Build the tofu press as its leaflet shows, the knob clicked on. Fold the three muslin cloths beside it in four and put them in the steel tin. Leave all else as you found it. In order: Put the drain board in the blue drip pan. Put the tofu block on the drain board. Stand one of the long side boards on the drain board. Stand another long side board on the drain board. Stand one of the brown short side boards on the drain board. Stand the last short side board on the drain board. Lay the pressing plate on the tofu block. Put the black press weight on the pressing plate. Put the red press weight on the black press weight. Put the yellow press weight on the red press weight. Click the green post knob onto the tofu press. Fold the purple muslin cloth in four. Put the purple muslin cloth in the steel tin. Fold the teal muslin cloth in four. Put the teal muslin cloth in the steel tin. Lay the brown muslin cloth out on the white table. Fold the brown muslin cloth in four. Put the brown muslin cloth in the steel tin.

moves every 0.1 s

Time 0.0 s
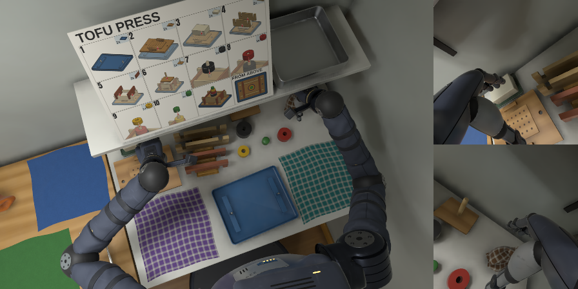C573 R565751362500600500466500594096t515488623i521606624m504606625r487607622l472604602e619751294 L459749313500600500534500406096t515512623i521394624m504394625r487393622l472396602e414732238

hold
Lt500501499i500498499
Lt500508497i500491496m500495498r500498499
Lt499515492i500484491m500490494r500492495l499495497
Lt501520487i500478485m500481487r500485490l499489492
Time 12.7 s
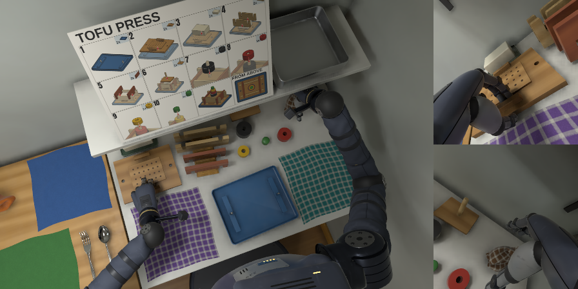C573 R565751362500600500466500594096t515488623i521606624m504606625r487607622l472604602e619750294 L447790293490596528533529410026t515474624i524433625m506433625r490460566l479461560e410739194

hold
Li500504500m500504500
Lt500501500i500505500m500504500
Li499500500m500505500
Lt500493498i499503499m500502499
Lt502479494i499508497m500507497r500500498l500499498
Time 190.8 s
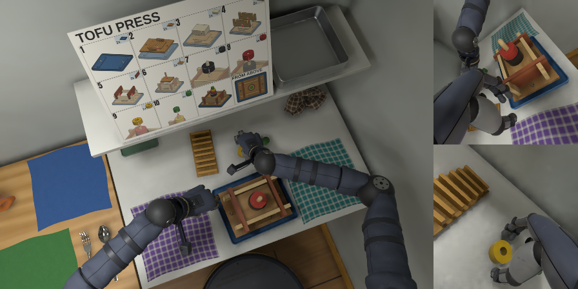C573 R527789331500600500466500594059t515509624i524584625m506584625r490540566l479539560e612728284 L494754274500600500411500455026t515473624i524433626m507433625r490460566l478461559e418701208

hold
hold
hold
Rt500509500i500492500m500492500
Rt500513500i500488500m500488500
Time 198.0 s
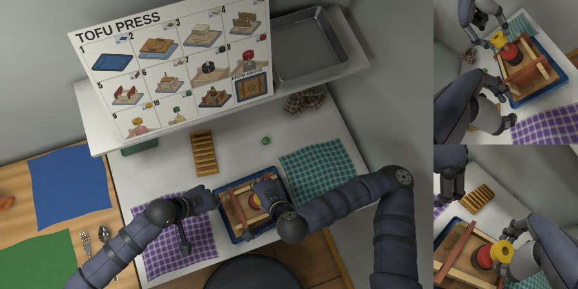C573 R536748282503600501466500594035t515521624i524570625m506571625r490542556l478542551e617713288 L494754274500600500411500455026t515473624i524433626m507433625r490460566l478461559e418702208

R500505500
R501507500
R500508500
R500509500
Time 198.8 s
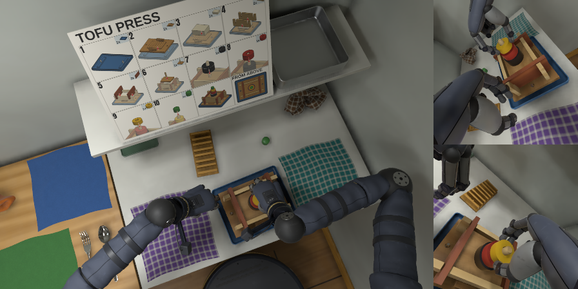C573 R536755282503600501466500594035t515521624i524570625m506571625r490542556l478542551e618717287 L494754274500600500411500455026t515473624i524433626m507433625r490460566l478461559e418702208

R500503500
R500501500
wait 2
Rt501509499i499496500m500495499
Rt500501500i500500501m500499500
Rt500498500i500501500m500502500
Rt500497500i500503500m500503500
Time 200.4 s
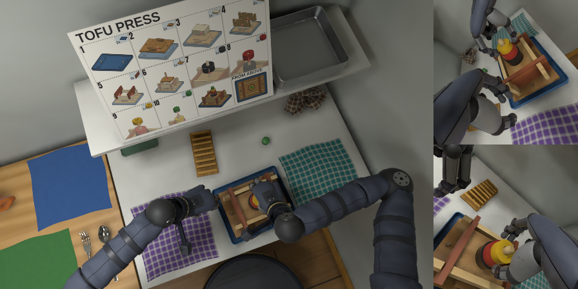C573 R536756282503600501466500594050t515514624i523579625m507580625r490540562l478539558e619716287 L494754274500600500411500455026t515473624i524433626m507433625r490460566l478461559e418701208

Rr500500502
Rr500500502
Rr500500502
Rr500500502
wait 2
R500496500t501503500i500499500m500499500
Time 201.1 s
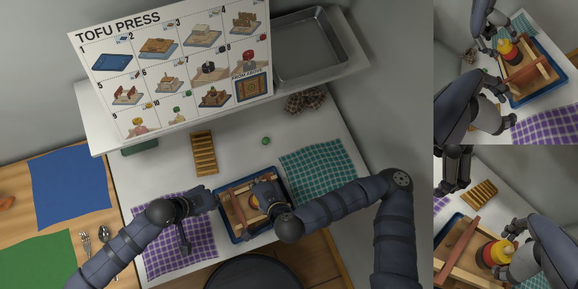C573 R536756283503600501466500594052t515513624i524580625m507580625r490540566l478539559e619716287 L494754274500600500411500455026t515473624i524433626m507433625r490460566l478461559e418701208

R500492500500500501500t501508499i500496499m500496499r500500499l501501499
R500488500t500503500i500499500m500498500r500501500l501500500
R501486500499500501500t500508499i500495500m500495499r500500498l501500499
R501483501499500501500t500498500i500500501m500500501r500500501l500500501
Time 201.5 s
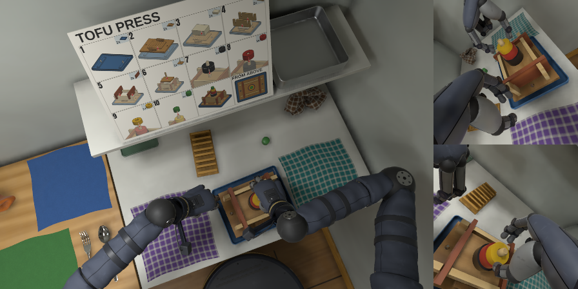C573 R536750283501600501466500594041t515520624i524576625m507576625r490540565l479539559e619714287 L494754274500600500411500455026t515473624i524433626m507433625r490460566l478461559e418701208

R502483503499500501500
R504488511
R507495519
R510500526
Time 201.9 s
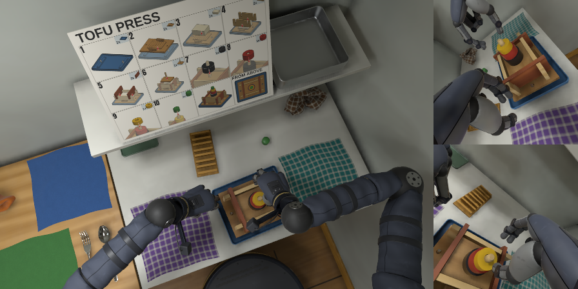C573 R538746288500600500466500594045t515517624i524577626m507577626r490540566l479539560e623711286 L494754274500600500411500455026t515473624i524433626m507433625r490460566l478461559e418701208

R511502531m500500499
R512503534
R512503536e519494493
R512504536
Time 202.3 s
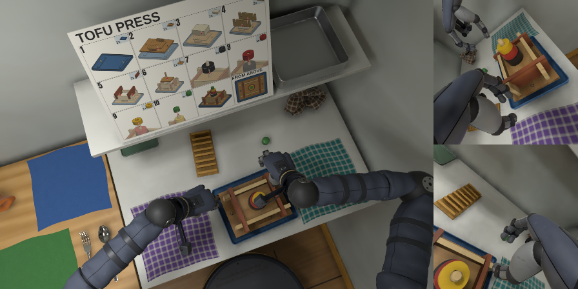C573 R543747304501600500466500594045t515517624i524577626m507577625r490540566l479539560e631710283 L494754274500600500411500455026t515473624i524433626m507433625r490460566l478461559e418702208

R512504536
R511507534
R510509532
R508513530
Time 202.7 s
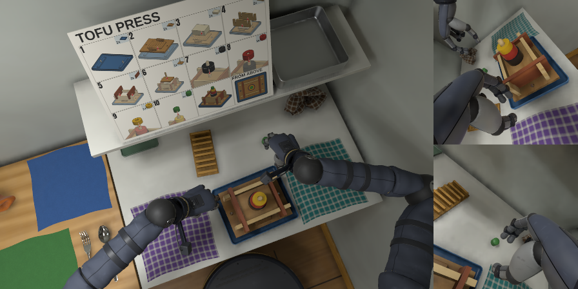C573 R547751318501600500466500594045t515517624i524577626m507577625r490540566l479539560e635710281 L494754274500600500411500455026t515473624i524433626m507433625r490460566l478461559e418702208

R506517528
R504522525
R502525523
R500529521
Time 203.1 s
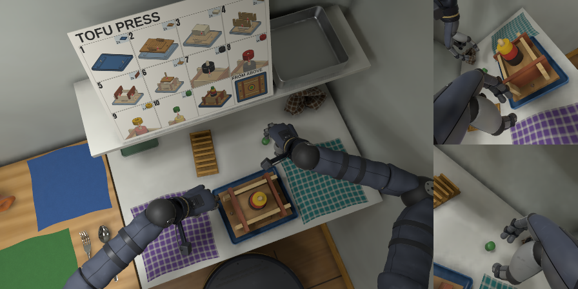C573 R549761329501600500465500594045t515517624i524577626m507577625r490540566l479539560e635714281 L494754274500600500411500455026t515473624i524433626m507433625r490460566l478461559e418702208

R499531519
R499530517e493509501
R499528516e493508501
R499525514e493510500
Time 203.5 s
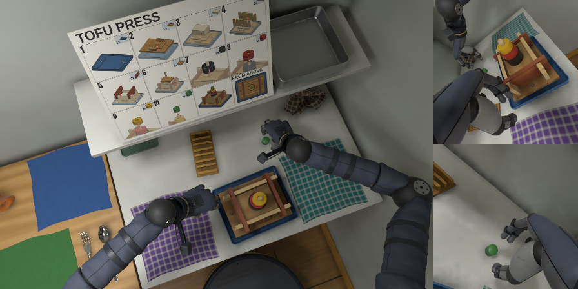C573 R548774336501600500465501594045t515517624i524577626m507577625r490540566l479539560e632718281 L494754274500600500411500455026t515473624i524433626m507433625r490460566l478461559e418701208

R499522512e493509500
R499518510e494505501
R500516507e495507500
R500514504e497507499
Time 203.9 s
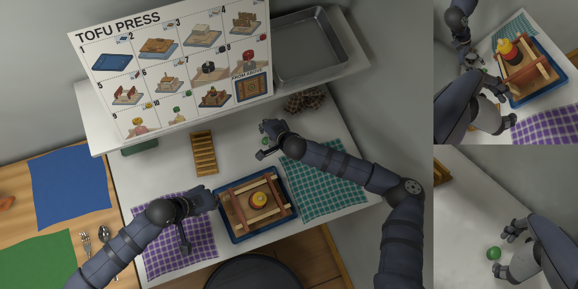C573 R548781340500600500466500594045t515517624i524577626m507577625r490540566l479539560e629721281 L494754274500600500411500455026t515473624i524433626m507433625r490460566l478461559e418701208

R500513503
R500513502
R500513501
R499512501
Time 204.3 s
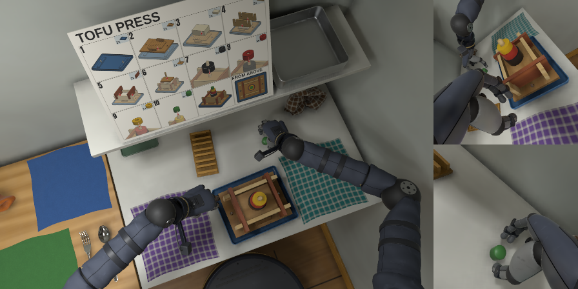C573 R548787341500600500466500594045t515517624i524577626m507577625r490540566l479539560e627724281 L494754274500600500411500455026t515473624i524433626m507433625r490460566l478461559e418701208

R499511500
R500509500
R500507500
hold
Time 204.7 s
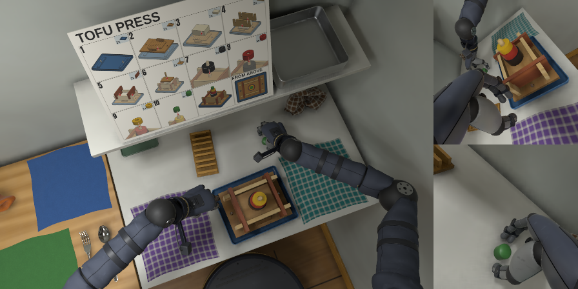C573 R548791341500600500466500594045t515517624i524577626m507577625r490540566l479539560e626726281 L494754274500600500411500455026t515473624i524433626m507433625r490460566l478461559e418701208

hold
hold
Rt500508500i500490499m500492500
Rt500511500i500487499m500489500
Rt500511500i500487499m500489500
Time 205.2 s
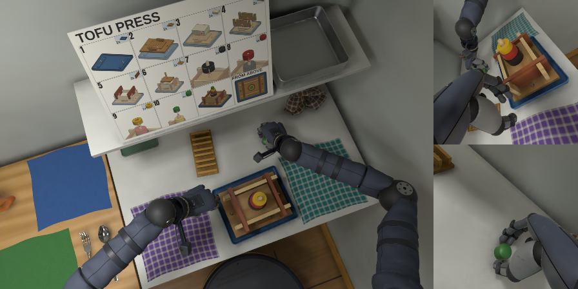C573 R548791341500600500466500594033t515522624i524570625m507571625r490540566l479539560e626726281 L494754274500600500411500455026t515473624i524433626m507433625r490460566l478461559e418701208

Rt500509500i500490500m500489500
Rt500508500i500496500m500496500
Rt500501500i500501500m500500499
Rt501508498i499498499m499498498r500500498l500500498
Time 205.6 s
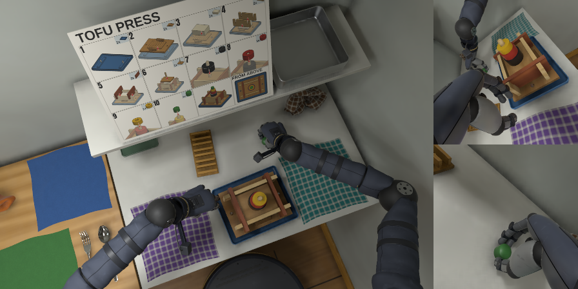C573 R548790341500600500466500594023t515527625i524564625m507566625r490540566l479539560e626726281 L494754274500600500411500455026t515473624i524433626m507433625r490460566l478461559e418701208

Rt501513496i499494498m499493497r500500497
Rt501515495i499492497l501500497
Rt501516495i499490497m500490497r500500497
Rr500500497l501501497
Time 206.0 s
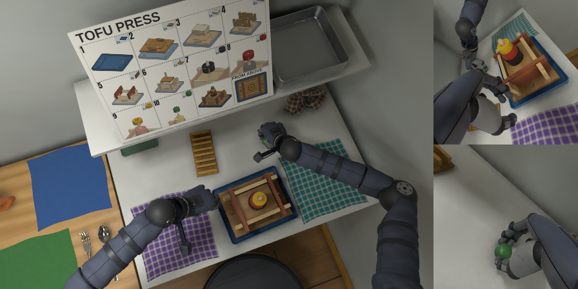C573 R548791341500600500466500594020t516529624i524562625m506565625r490540563l479539557e626726281 L494754274500600500411500455026t515473624i524433626m507433625r490460566l478461559e418701208

Rt500510497i499494499m500493498r500500497
Rr500500497l500500498
Rr500500497l500500498
Rl500500498
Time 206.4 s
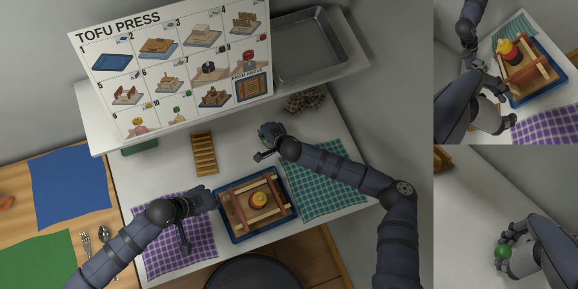C573 R548791341500600500466500594020t515528624i524562625m506565625r491540559l479540554e626726281 L494754274500600500411500455026t515473624i524433626m507433625r490460566l478461559e418701208

R500498500r500501497l500501498
R500495500
R500491500
R500489499r499501499l500501499
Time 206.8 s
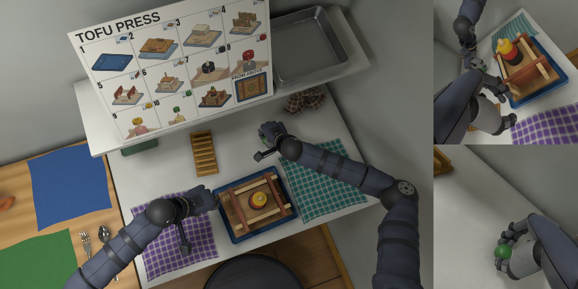C573 R548789341500600500466500594020t515528624i524562625m506565625r491541557l479541552e627725281 L494754274500600500411500455026t515473624i524433626m507433625r490460566l478461559e418701208

R500486499
R500483499
R499481498r500502499
R499479497
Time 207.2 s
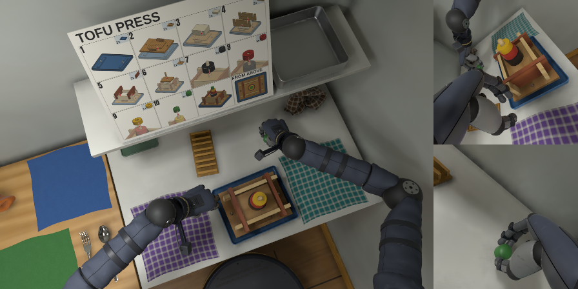C573 R547781340500600500466500594020t515528624i524562625m506565625r490542556l478542551e628723281 L494754274500600500411500455026t515473624i524433626m507433625r490460566l478461559e418701208

R499477495e505488502
R499476492e505487502
R497474488
R496473484
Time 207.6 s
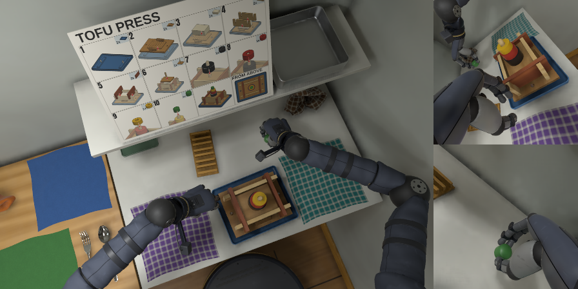C573 R547770336500600500466500594020t515528624i524562625m506565625r490543556l478542551e630718282 L494754274500600500411500455026t515473624i524433626m507433625r490460566l478461559e418701208

R496472483
R496472482499500500500
R496471482
R496471482
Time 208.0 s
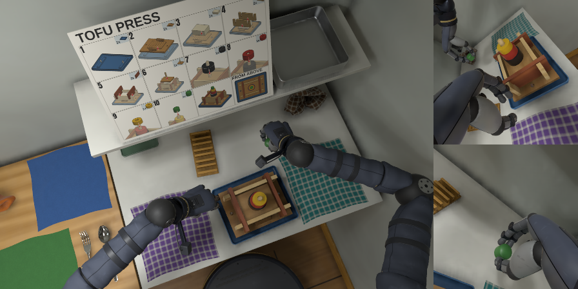C573 R545759330500600500466500594020t515528624i524562625m506565625r490543556l478542551e631714282 L494754274500600500411500455026t515473624i524433626m507433625r490460566l478461559e418701208

R496473481t500513497i498494498m500493498
R495475480e499488503
R495478479t500511497i499495498m500494498
R495481477t501512497
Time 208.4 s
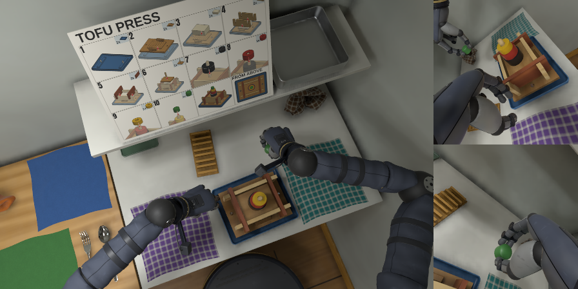C573 R543747320500600500466500594020t515528624i524562625m506565625r490543556l478542551e631710283 L494754274500600500411500455026t515473624i524433626m507433625r490460566l478461559e418701208

R495485475
R495489472
R494492470
R494495469
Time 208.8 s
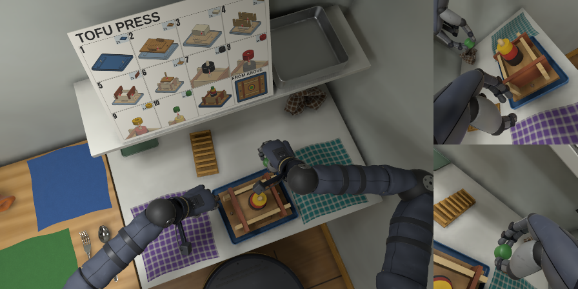C573 R541743307500600500466500594020t515528624i524562625m506565625r490543556l478542551e630708284 L494754274500600500411500455026t515473624i524433626m507433625r490460566l478461559e418701208

R494498469
R494500469e491499504
R494501471
R495501474
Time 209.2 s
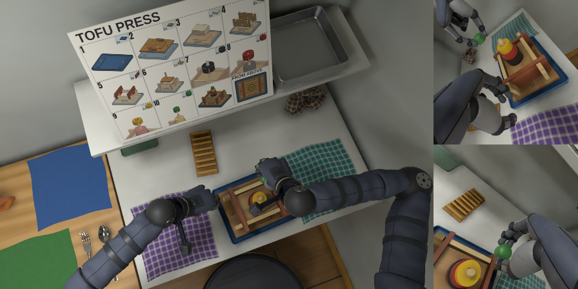C573 R538743295500600500466500594020t515528624i524562625m506565625r490543556l478542551e626708286 L494754274500600500411500455026t515473624i524433626m507433625r490460566l478461559e418702208

R496501476
R496501478
R496501482
R497500485
